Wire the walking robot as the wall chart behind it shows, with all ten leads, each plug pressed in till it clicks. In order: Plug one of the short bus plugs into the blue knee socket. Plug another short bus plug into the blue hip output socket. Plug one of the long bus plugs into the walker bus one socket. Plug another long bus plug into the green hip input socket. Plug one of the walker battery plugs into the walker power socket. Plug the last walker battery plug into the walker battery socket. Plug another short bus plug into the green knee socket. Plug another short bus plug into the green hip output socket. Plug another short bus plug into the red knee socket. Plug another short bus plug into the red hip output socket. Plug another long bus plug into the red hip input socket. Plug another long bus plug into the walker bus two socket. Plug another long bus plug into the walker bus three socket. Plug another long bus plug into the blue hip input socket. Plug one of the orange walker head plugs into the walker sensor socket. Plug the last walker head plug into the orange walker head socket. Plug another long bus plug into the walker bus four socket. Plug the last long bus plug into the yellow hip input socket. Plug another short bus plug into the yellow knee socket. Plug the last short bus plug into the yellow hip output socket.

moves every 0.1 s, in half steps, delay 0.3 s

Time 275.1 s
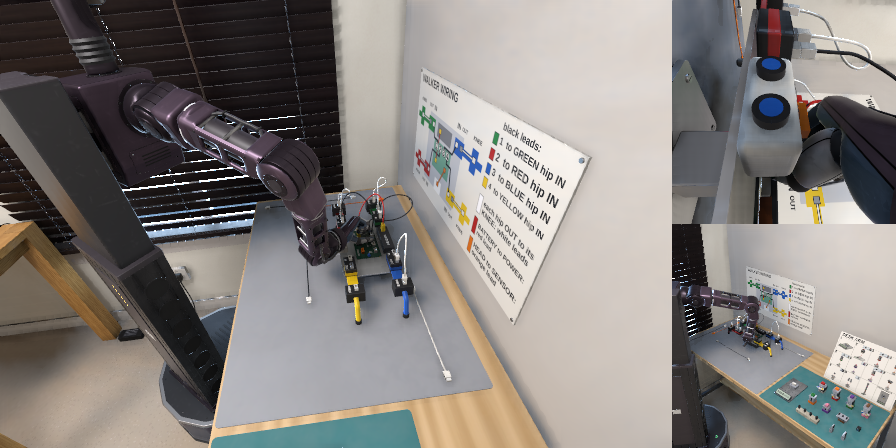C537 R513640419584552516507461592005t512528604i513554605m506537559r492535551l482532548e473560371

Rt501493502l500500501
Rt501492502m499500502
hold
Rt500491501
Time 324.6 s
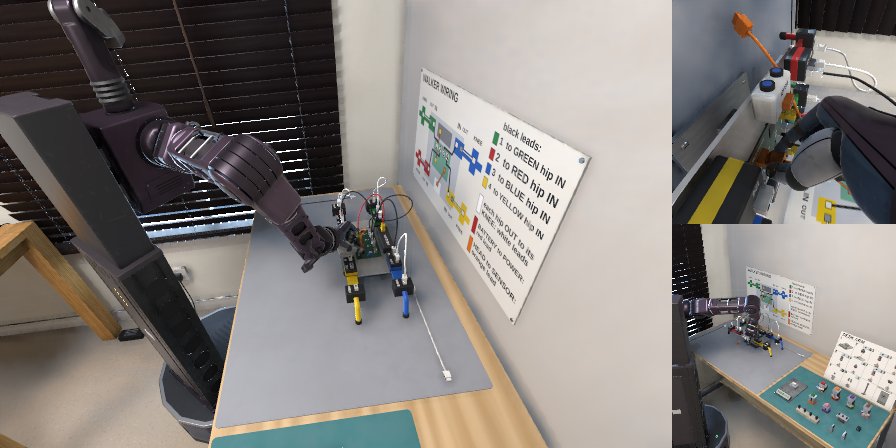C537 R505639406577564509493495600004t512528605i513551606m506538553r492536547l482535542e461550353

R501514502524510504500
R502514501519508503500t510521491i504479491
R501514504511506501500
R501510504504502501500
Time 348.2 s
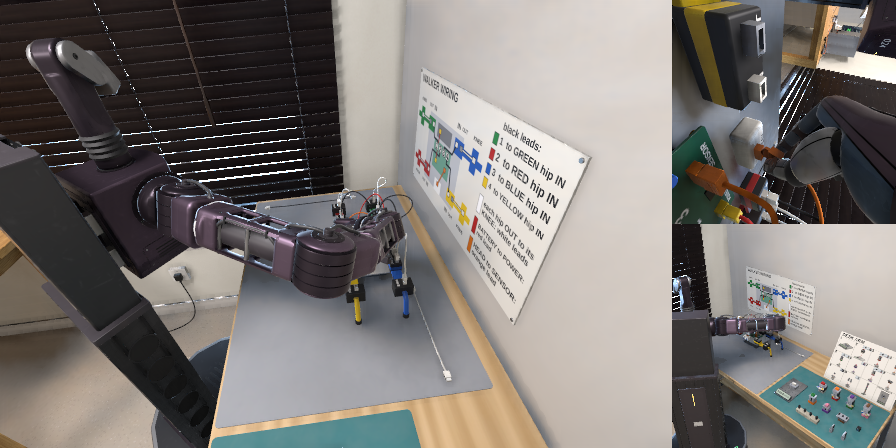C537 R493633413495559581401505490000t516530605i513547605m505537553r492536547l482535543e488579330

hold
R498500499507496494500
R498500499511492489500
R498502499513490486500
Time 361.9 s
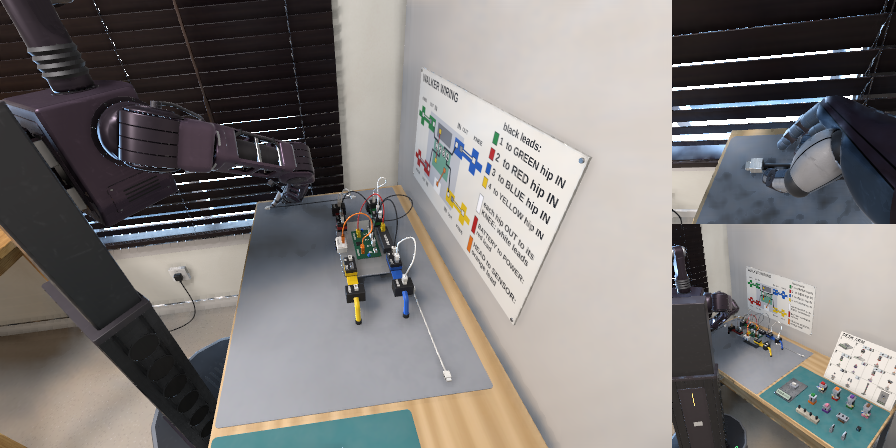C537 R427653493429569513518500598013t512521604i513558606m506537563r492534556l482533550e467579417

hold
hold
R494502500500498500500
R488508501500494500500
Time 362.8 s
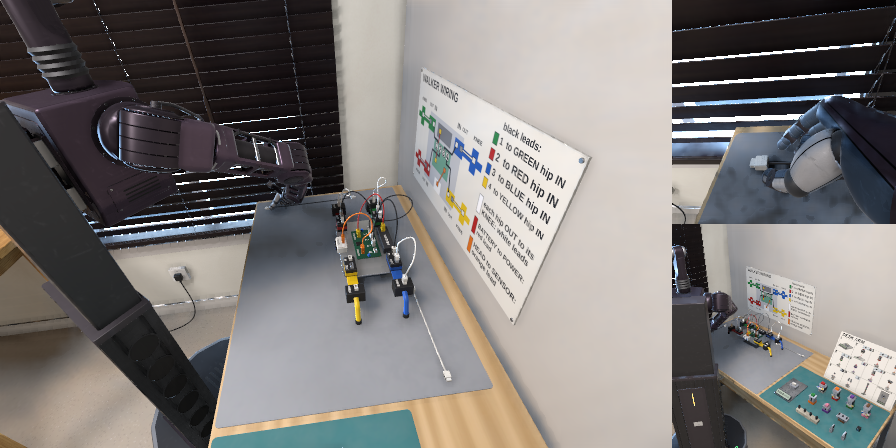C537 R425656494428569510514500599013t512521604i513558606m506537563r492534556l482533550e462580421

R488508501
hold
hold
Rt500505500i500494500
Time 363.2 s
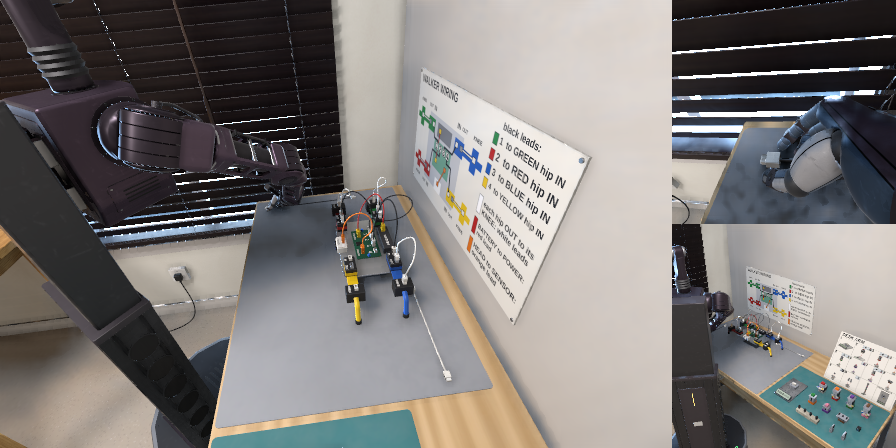C537 R422658494429570508512500599013t513521604i513558606m506537563r492534556l482533550e459582422

hold
Rt499506500i500494500
Rt499505500i500492499
Rt500504500i501492499
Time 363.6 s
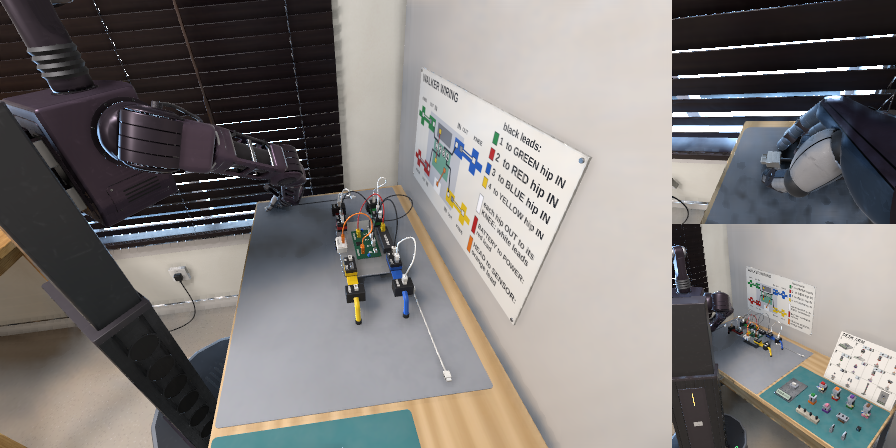C537 R422658494429570508512500599013t513521605i513557606m506537563r492534556l482533550e459582422

Rt500505500i501492500
Rt500505498i501494498
Rt500515495i502485494m500500498r500500498l500500499
Rt501523491i504477489m500500497l501500498
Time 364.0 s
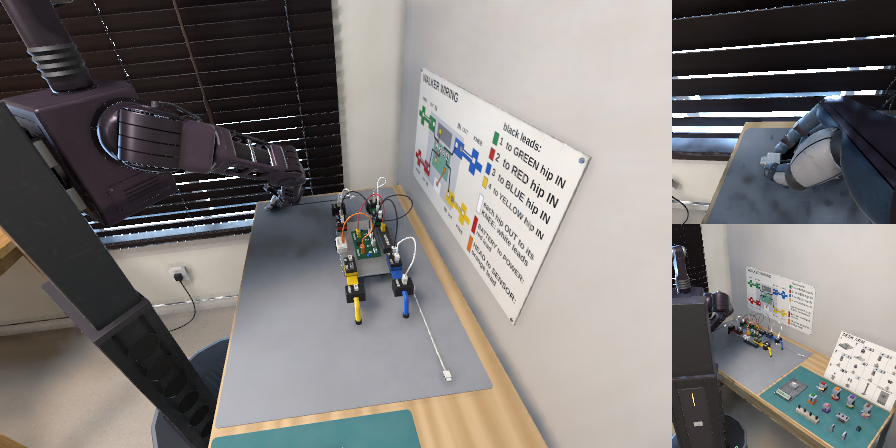C537 R422658494429570509512500599004t513527605i513551606m506537563r492534556l482533550e459582422

Rt502525491i505476490r500500497
Rm500500497l501501498
Rr500500498l501500498
Rm500500497r500500498l500500498
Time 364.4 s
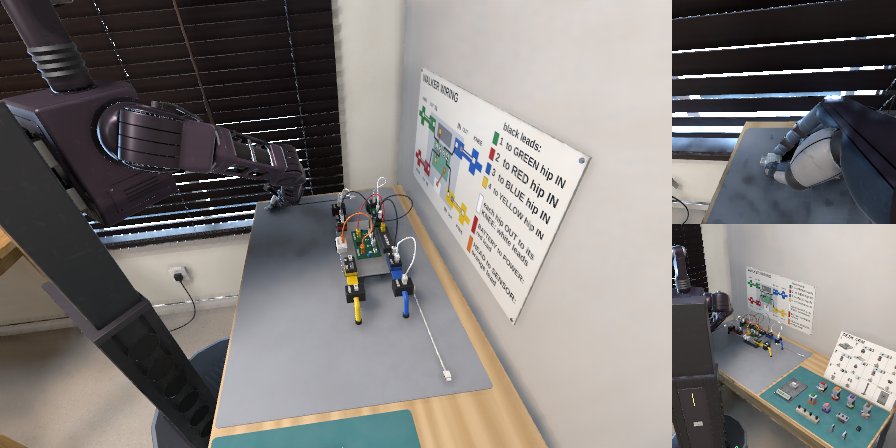C537 R422658495429570508512500599002t513528605i513548606m506537561r492534554l482533549e458582422

hold
Ri505477489m500500497r500500498l500500498
hold
R495494497m500500498r500500498l500501498
R494478491499500496500
R491462482500502492500t501522492i504480491m500500498r500501498
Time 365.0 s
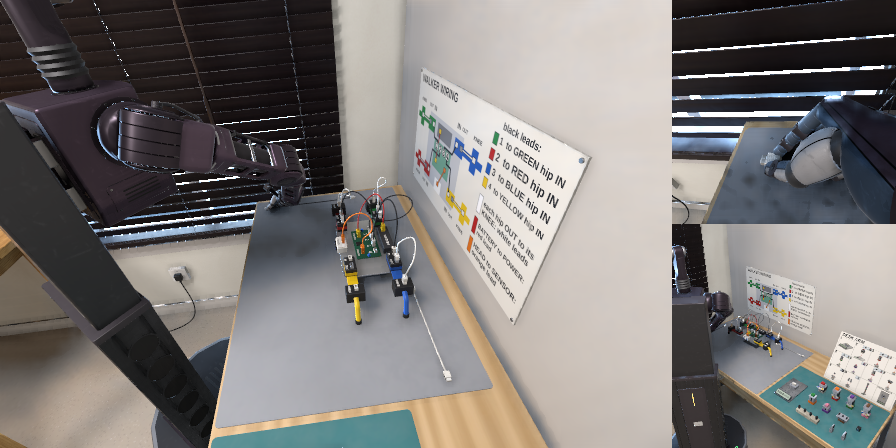C537 R422658494429570508512500599001t514528605i513548606m506537556r492533550l482533545e459582422

R489452468499502488500t501520493i503482492m500501498l500501499
R483448451495502483500t501522492i504480491
R479444437494504477500t502524491i503477490r499501499
R476446428493504475500t505524490i501477489
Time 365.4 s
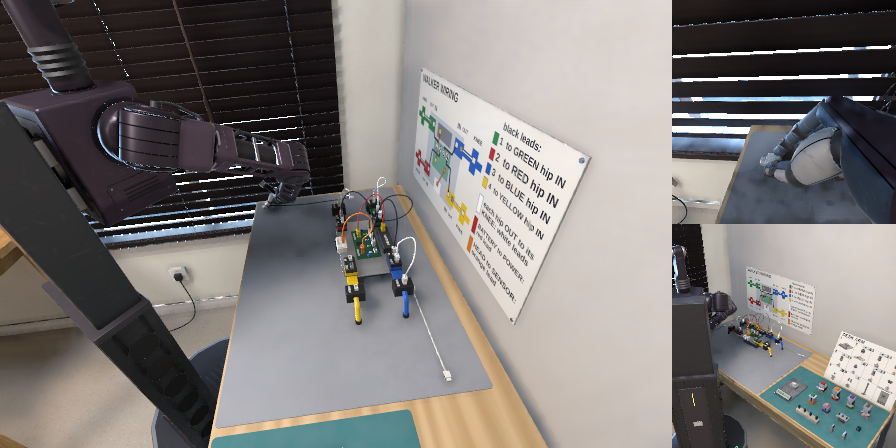C537 R420652491432573509513500599002t513528605i515548606m506537553r492534548l482534543e467579417

R479452423497506472500r500501500
R483462422502506468500r500501500e524512444
R488472418508506467500e518516445
R493482421513504470500
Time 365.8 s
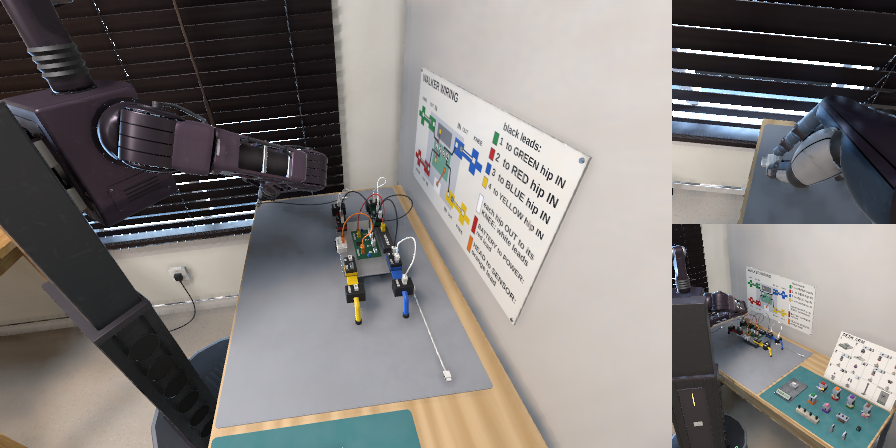C537 R417642477447584508517501599002t512528605i513548606m506538553r492535547l482535543e478580403

R500490421515502469500
R504494422516500469500
R505498426518498468500
R506504428519496470500
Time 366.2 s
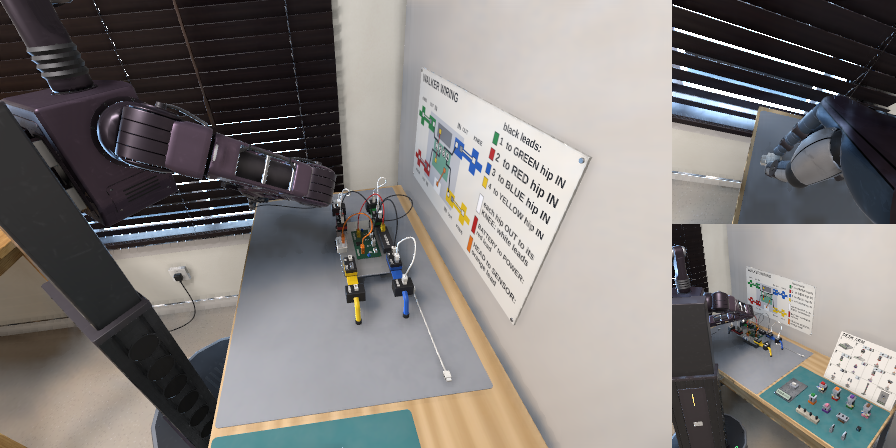C537 R417637462467593517520489597002t513529605i513548606m506538553r492536547l482535543e481584392

R508506428518494468500e501514444
R512508428518494468500e503508443
R512510430516492469500
R515512432515490469500
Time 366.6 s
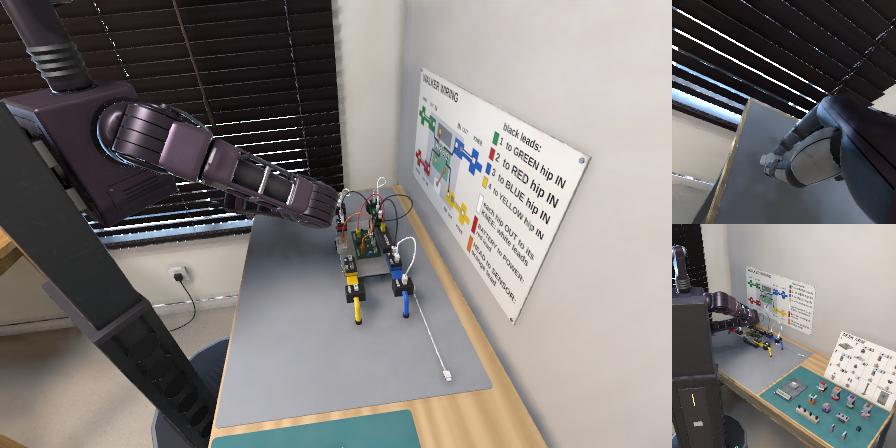C537 R420637447487595529513472595002t513529605i513548606m506538553r492536547l482535543e481588379

R517512431514488467500t501521492i504479491
R519512431514488467500t501519493i504481492
R520510428512486468500t501521492i504479491
R522508426509486471500t502523491i505477489
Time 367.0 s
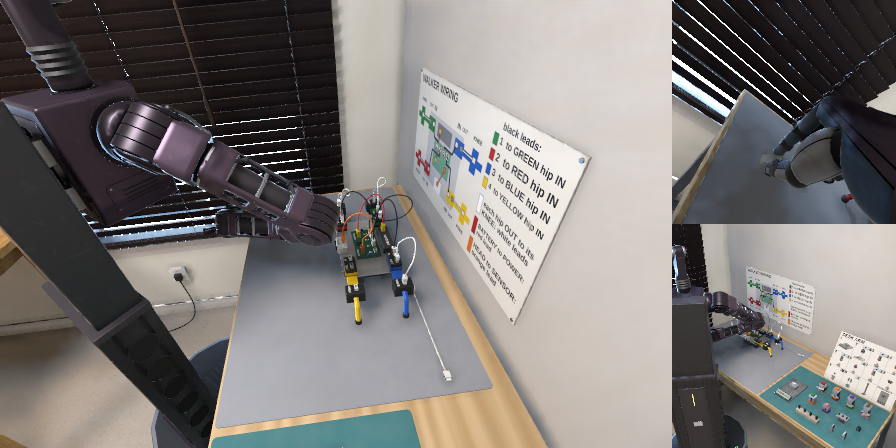C537 R424639433506591540500460592002t513529605i513548606m506538553r492536547l482535543e482589367

R524504421504484470500t501521492i504479491e506470424
R530500418503486472500t501523491i504477490e509460425
R532494413502486475500t501521492i504479491
R534490410500488477500t502523491i504477489
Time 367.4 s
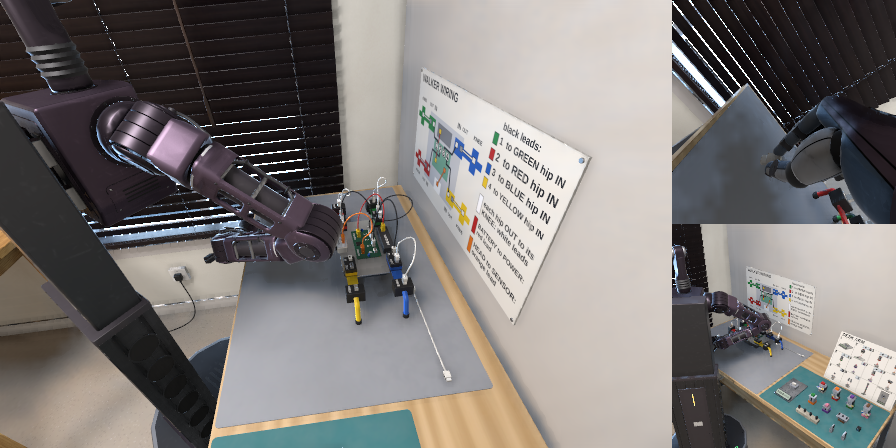C537 R430640418521586547482456588002t513528605i513548606m506538553r492536547l482535543e483585353

R534484410497490480500i504475488
R538478411496492485500i504476489
R538472409495494489500
R538466411494496493500
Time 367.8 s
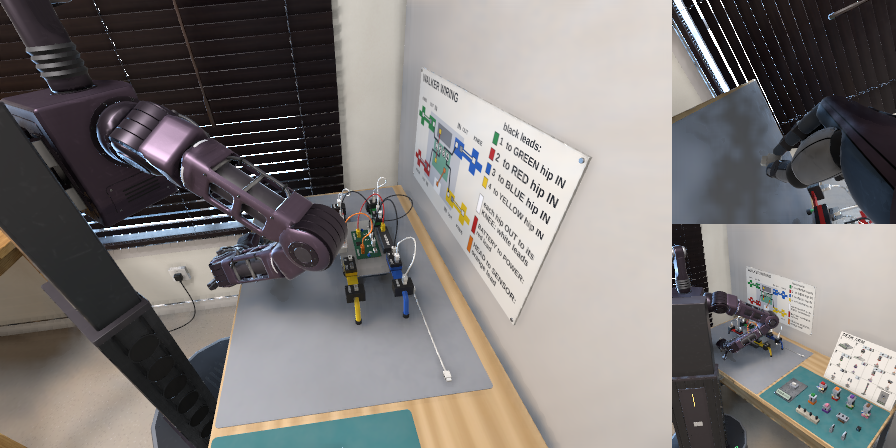C537 R437638400530581550467460586002t511529605i514548606m506538553r492536547l482535543e485573339

R539462413493498496500t504524490
R540458417493500498500
R538454419494504500500
R540450419492506502500
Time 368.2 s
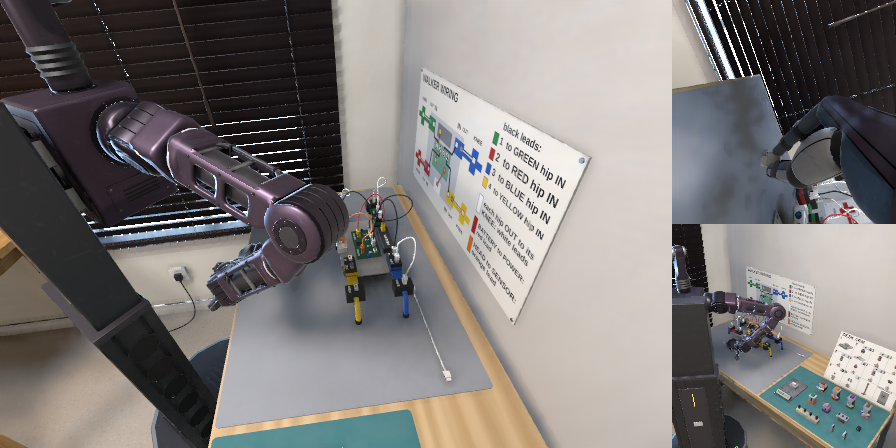C537 R444632384533581548462465586001t511529605i514548606m506538553r492536547l482535543e485559329

R541448423493506504500
R542446425491508506500
R544448426489510507500
R547448427489510505500
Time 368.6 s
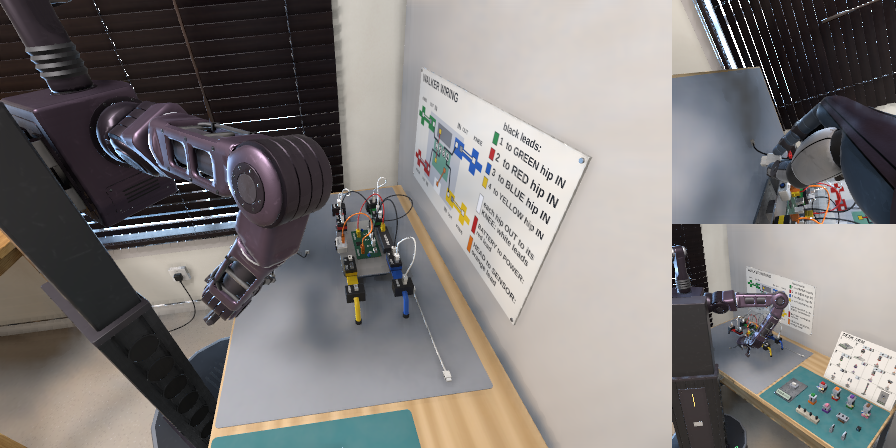C537 R454621364534584542465470589001t511529605i514548606m506538553r492536547l482535543e479532318

R552450432488512503500
R560454438485514500500
R568458446483518498500
R574472468482520494500
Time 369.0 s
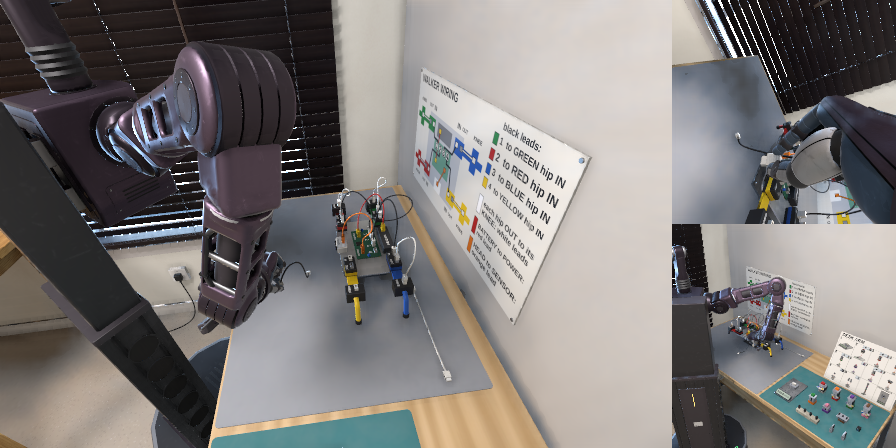C537 R463611349533588533472475593001t511529605i514548606m506538553r492536547l482535543e474513319

R578492496485524490500
R575512525488524485500
R571528549491524484500t506524491
R561538566493520483500
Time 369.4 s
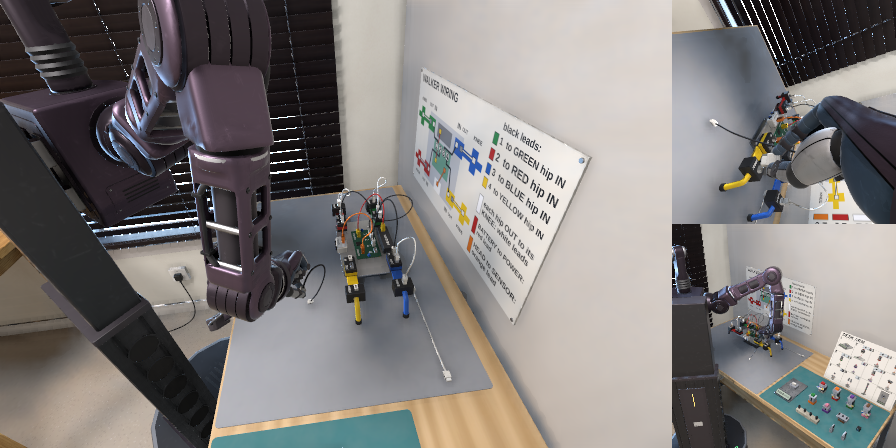C537 R478605341539590518485487598001t511529605i514548606m506538553r492536547l482535543e471503323

R556542578496516485500
R551542584500512485500
R547540589502510485500
R543536592502506485500t502524490
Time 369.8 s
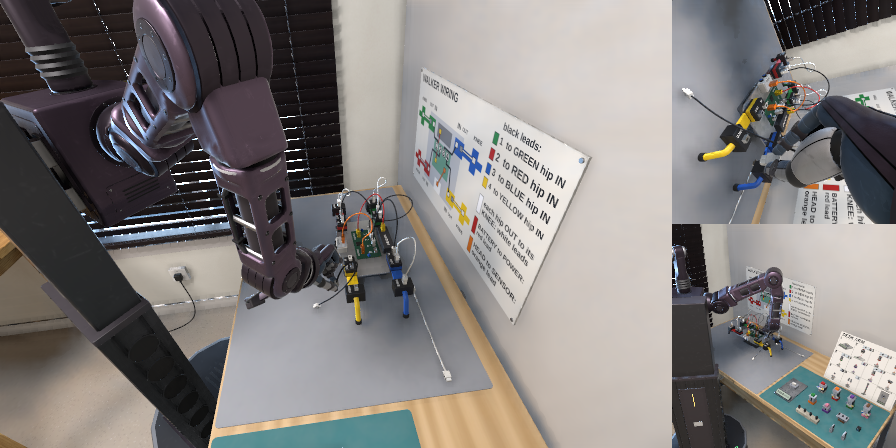C537 R491611350549587508497493600002t513528605i514548606m506538553r492536547l482535543e471506321

R540534595503502487500
R536532596503498489500
R530530597505494488500
R527528594506492490500
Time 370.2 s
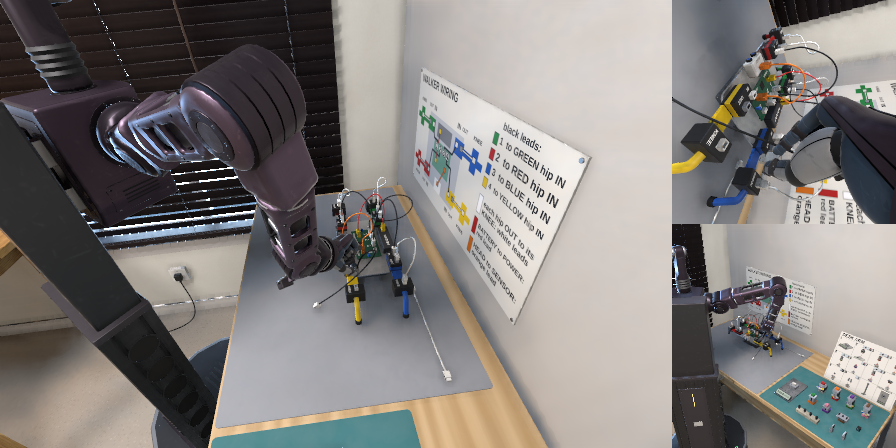C537 R501618367558582506502491600002t515529605i514548606m506538553r492536547l482535543e476519319

R523526587504490491500
R520522575502492491500t501524490
R516520566502492493500
R513520557502494493500
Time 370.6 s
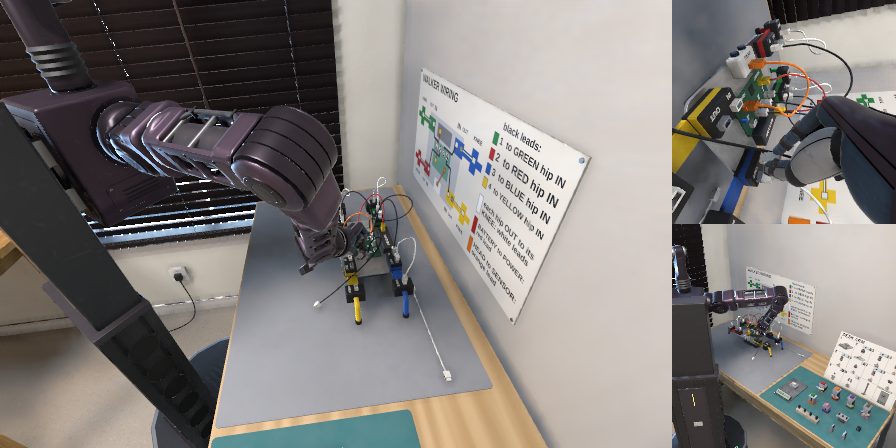C537 R508625388563577511497488599002t514529605i514548606m506538553r492536547l482535543e484537324

R513520548500496494500t500521492i503479491
R511518541501496496500t499514495i502485494
R507518535501496498500t500513496i501487496
R505520526501496498500
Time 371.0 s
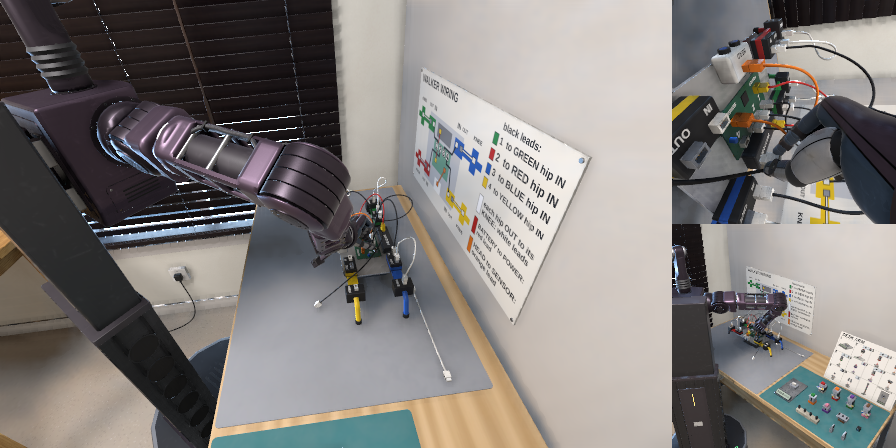C537 R512629398566574515492487599002t514529605i514548606m506538553r492536547l482535543e486545327

R503522520
R501518512499498498500t501514496i503486495
hold
hold
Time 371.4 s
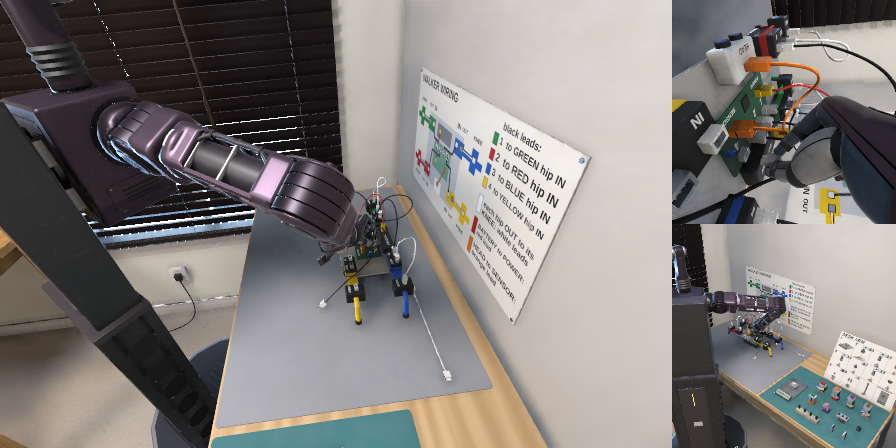C537 R514633405567572517489486598002t513528605i513549607m506538553r492536547l482535543e487552330

hold
hold
hold
hold
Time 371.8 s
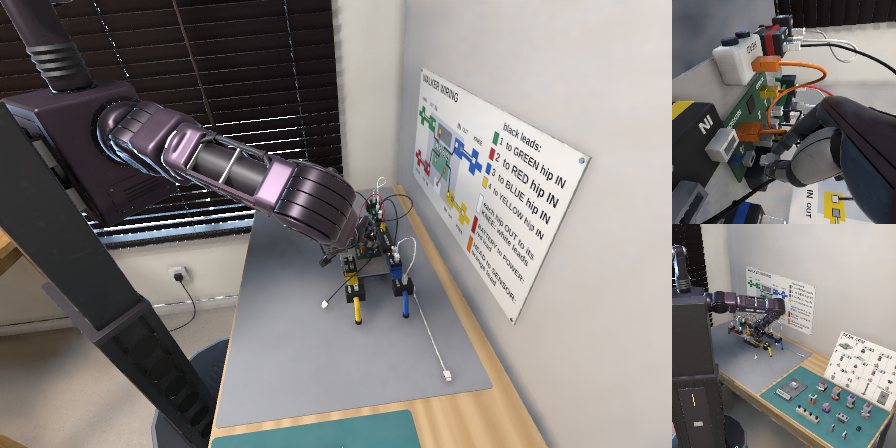C537 R514635406567572517489487598002t512528605i515549607m506538553r492536547l482535543e488554332

hold
hold
hold
hold
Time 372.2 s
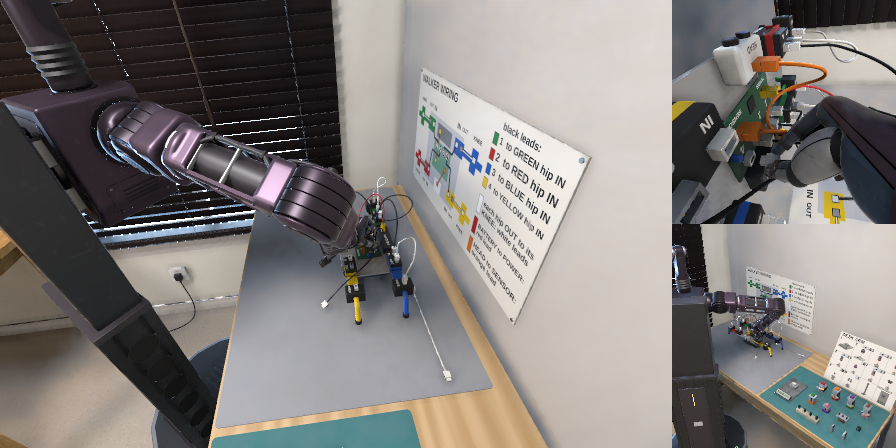C537 R514635406567572517489487598002t512528605i515549607m506538553r492536547l482535543e488554332

hold
hold
hold
hold
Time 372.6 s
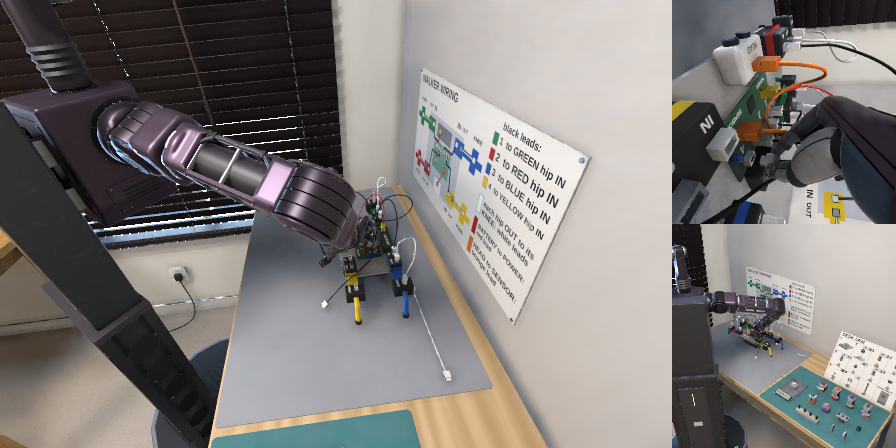C537 R514635406567572517489487598002t512528605i515549607m506538553r492536547l482535543e488554332

hold
hold
hold
hold
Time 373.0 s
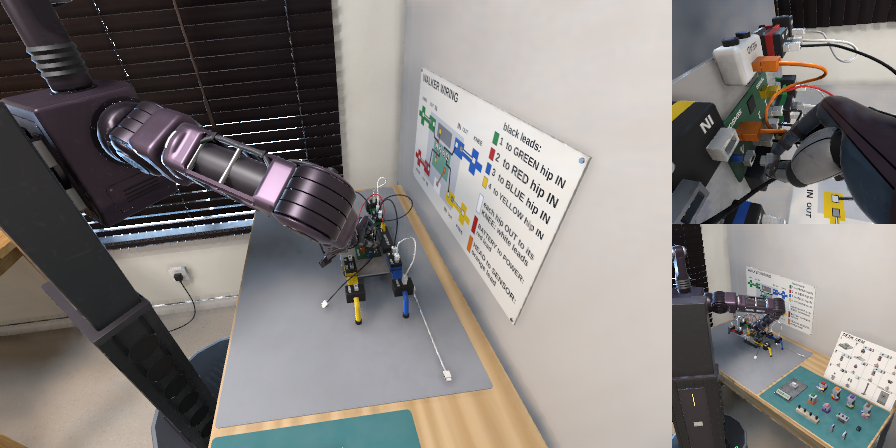C537 R514635406567572517489487598002t512528605i515549607m506538553r492536547l482535543e488554332

R498504501504504501500
R498506501511508503500
R498508501514508505500
R499506502511506503500
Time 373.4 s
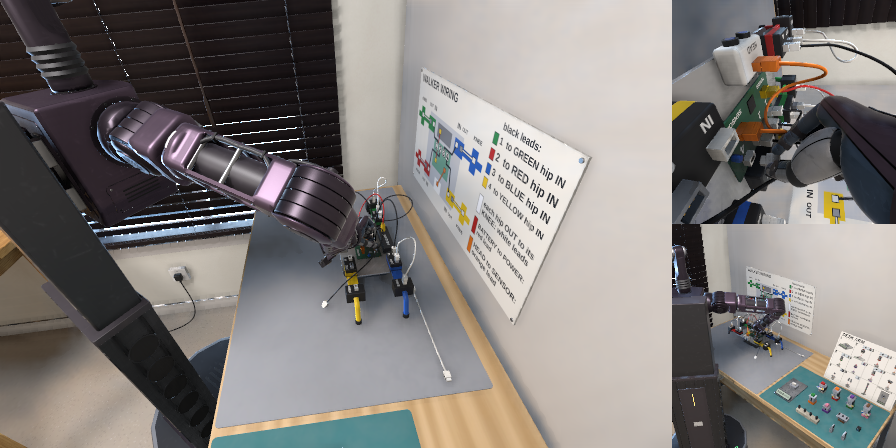C537 R514635406567572518490486598002t512528605i515549607m506538553r492536547l482535543e488554332

hold
hold
R498500501
hold
